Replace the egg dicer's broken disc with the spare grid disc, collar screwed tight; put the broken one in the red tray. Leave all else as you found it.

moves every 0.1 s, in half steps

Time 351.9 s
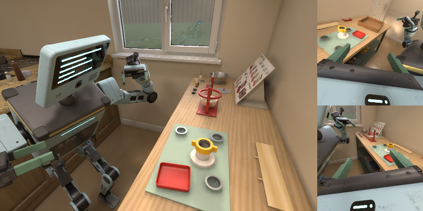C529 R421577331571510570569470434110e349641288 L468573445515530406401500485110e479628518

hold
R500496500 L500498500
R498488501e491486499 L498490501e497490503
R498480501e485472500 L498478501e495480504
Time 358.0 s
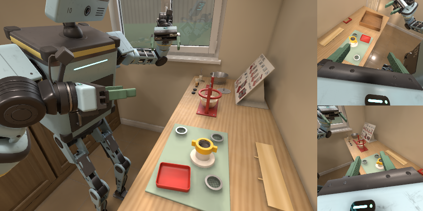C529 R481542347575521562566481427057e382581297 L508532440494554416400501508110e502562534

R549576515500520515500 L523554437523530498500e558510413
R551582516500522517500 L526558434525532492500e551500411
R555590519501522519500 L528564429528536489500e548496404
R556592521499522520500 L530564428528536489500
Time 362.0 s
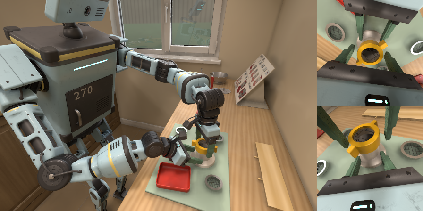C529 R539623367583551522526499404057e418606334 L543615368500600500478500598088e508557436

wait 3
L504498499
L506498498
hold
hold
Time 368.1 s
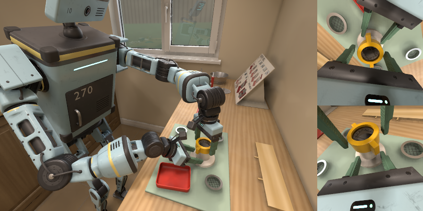C529 R539623367583551523526500404057e418606334 L544614368500600500469500595084e509556436

L502502499500522500500
hold
hold
hold
hold
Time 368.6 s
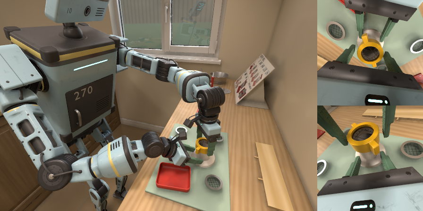C529 R539623367583551523526500404057e418606334 L544614368500600500478500598084e509556436

L502504499
hold
L502504499
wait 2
R497528499
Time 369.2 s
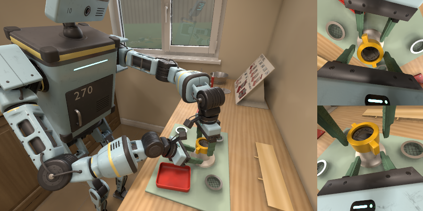C529 R539623367583551523526500404057e418606334 L544614368500600500478500598084e509556436

R497530499 L503502501500500500476
R497532499
hold
hold
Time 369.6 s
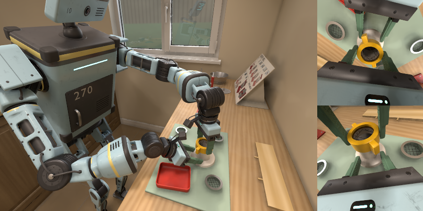C529 R538623367584550523527500404057e418606335 L544614368501600500478500598069e509556437

L504502500501492502500
L504502500498452501500
L504502500498408501500
L504502499498388501500
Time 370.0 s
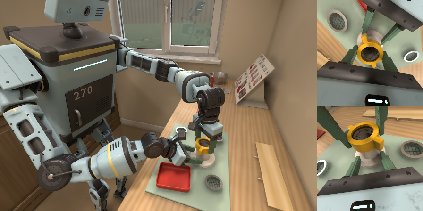C529 R538623367584550523527500404057e418606335 L544614368500600500445500584068e508556436

L504502500497386499500
L504502500497386499500e501512504
L504502500497384497500
L504502500497384497500
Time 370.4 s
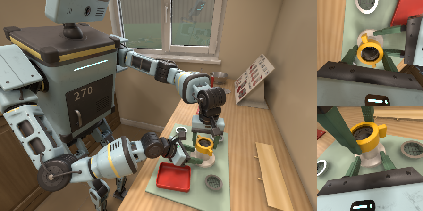C529 R538623367584550523527500404057e418606334 L544614368499600501401499511068e508558436

L504502500497384497500
L504502500497384497500
L503502501499384498500
L502500499499384498500
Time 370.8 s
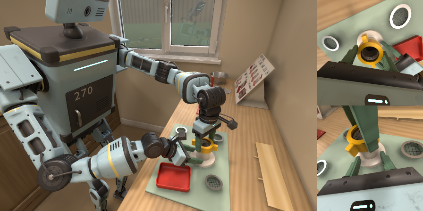C529 R538623367584550523527500404057e418606334 L544614368499600499428499430068e508559436

L502500499499386498500
L502500499499386498500
L502500499498386501500
L501500497498386501500
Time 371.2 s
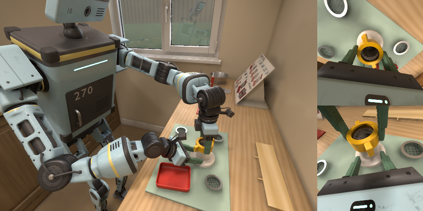C529 R539623367584550523527500404057e418606334 L544614368500600500508500400068e508559436

L501500497497386499500
L501500497496384500500
L501500497496384500500
L502500495495386498500
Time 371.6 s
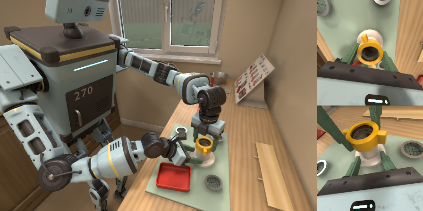C529 R539623367584550523527500404057e418606334 L544614369499600501582502443068e507560435

L502500495495394498535e497514503
L505500496497434497500
hold
L504504499
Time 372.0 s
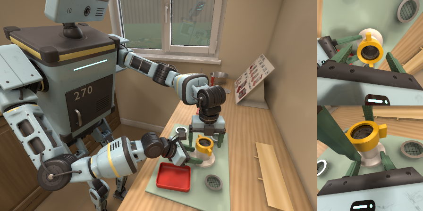C529 R538623367584550523527500404057e418606334 L544613368500600501600500490103e506561435

hold
hold
L504502499500548500507
L502504499502598499500
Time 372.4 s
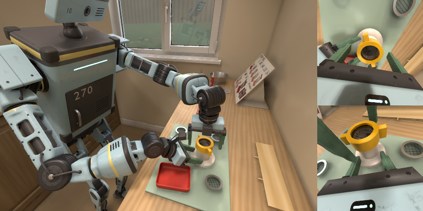C529 R538623367584550523527500404057e418606334 L544613368500600500597500475106e507561435

L502502499503614501500
L504502499503616501500
L504502499503616501500
L502502499503616501500
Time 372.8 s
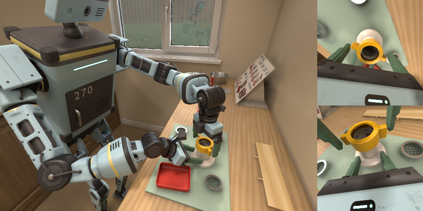C529 R538623367584550523527500404057e418606334 L544613368500600500532500405110e507560436

L504502499503616501500
L504504500502616499500
L502502499503614501500
L504502500503614501500
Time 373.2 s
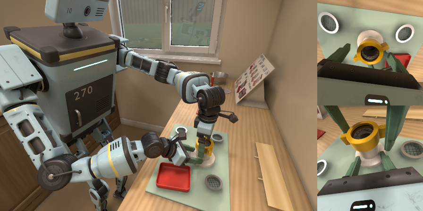C529 R538623367584550523527500404057e418606334 L544613368500600500447500416110e508558436

L504502499503616501500
L502504499503616501500
L501502497503616501500
L504502499503616501500
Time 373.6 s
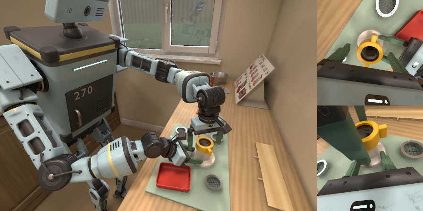C529 R538623367584550523527500404057e418606334 L544613368500600500401500489110e508557436

L504502499503614501500
L502504499503616501500
L502502499501616502500e501504504
L504502499503616501500
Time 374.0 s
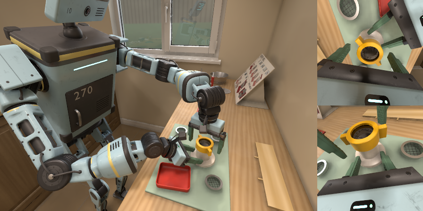C529 R538623367584550523527500404057e418606334 L544613368500600500429500570110e509557437

L504504499503616501500
L502502499503616501500
L503502501503614501500
L504502499503614501474
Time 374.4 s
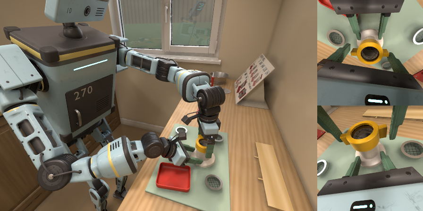C529 R538623367584550523527500404057e418606335 L544613368500600500509500600110e509556437

L504504499503616501500
L502504499503608501500
L502502499501566502500
L504502499500524500500
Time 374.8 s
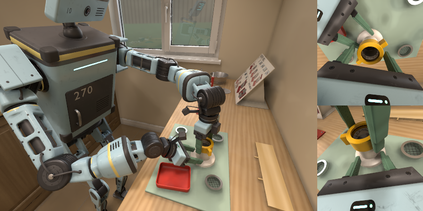C529 R538623367584550523527500404057e418606335 L544613368500600500566500575084e509555437

hold
hold
hold
L504502500500498500475
hold
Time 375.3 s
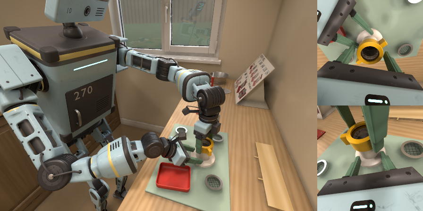C529 R538623367584550523527500404057e418606335 L544613368500600500566500575076e509555437

hold
hold
L504502499501492502500
L504502499500454500500
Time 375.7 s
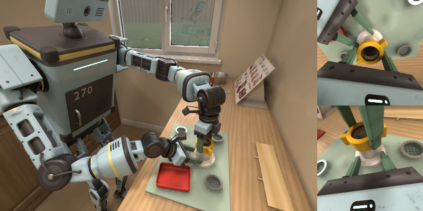C529 R538623367584550523527500404057e418606335 L544613368500600500560500580068e509555436

L504502499498412501500
L504502499498394501500
L504502499497390499500
L504502499496388500500
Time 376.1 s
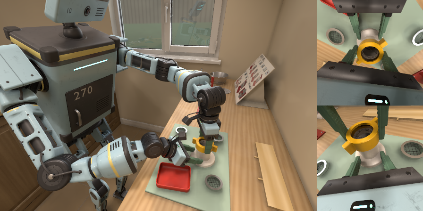C529 R538623367584550523527500404057e418606335 L544613368500600501485499599068e508555436

L504502499496390500500
L504502499495390498500
L504502499495390498500
L506502498495390498500e502512506
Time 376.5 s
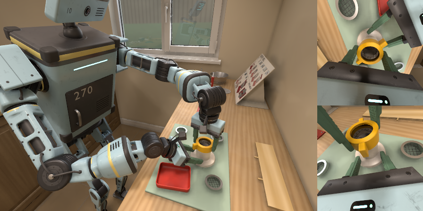C529 R539623367584550523527500404057e418606335 L544613368499600501416499554068e508556436

L506500498495388498500
L506500498497390497500
L506500498497390497500
L506500498496390495500
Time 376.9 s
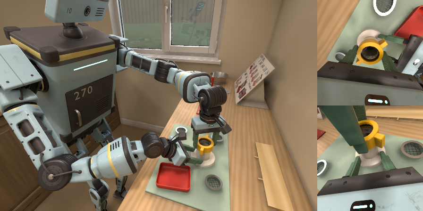C529 R538623367584550523527500404057e418606335 L544613368498600500404498473068e508557435

L506500498498390494500
L506500498499390496500
L506500498499390496500
L504500499499390498500
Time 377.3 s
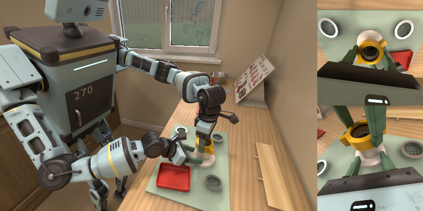C529 R538623367584550523527500404057e418606335 L544613368499600499456499410068e508558436

L504500499499390498500
L504500499499390498500
L504500499499394498500
L504500499497414499500
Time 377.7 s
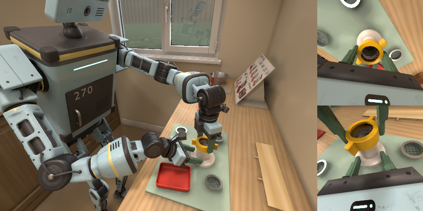C529 R538623367584550523527500404057e418606335 L544613368500600500535500406068e508559436

L504500499498438501500
L504500499500468500500
L504496499500490500500
hold
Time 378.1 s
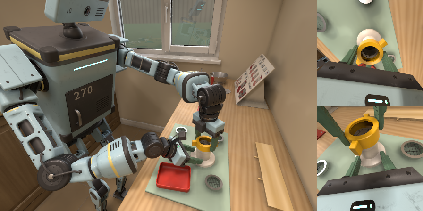C529 R538623367584550523527500404057e418606335 L544612368500600500554500416068e508559436

hold
hold
L502496499
L502488499
L504476499
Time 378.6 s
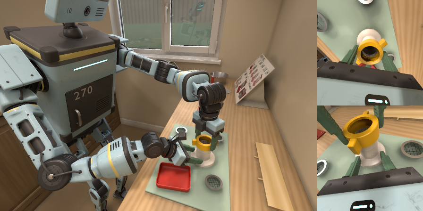C529 R538623367584550523527500404057e418606335 L544610368500600500554500416068e508558436

R499530498 L504468500
R499526498 L505462507
R500520500 L508464516497500499500e516498526
R500508500 L516470526490500491500
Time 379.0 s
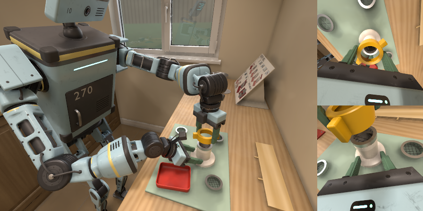C529 R538623367583551523526500404057e418606334 L545602370501600499554498416068e510556439

R499494503 L521480537481500484500
R499482503500500504524 L521484543474500478500
R496470500 L521488543468500474500
R490470497 L519492544465502471500
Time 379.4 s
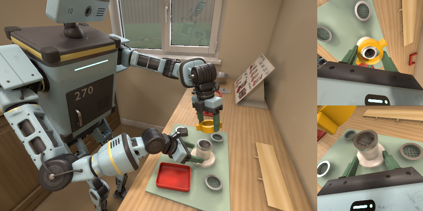C529 R538619367582553522526500404078e419605333 L550598379519596481552474419068e518562461

R489472498500500504500 L522492545461502466500
R493466498496500512500 L530486555452502459500
R498464501495500519500 L530484561448502456500
R513468506495500521500 L524486555454502460500
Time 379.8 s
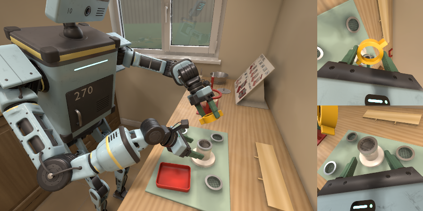C529 R536612366577560521526500403081e423600331 L556594391546574451537434434068e517571492

R527480509497500519500 L515488539465502471500
R538490509498500511500 L508494520481500484500
R542498509 L503500507493500494500
R533500507
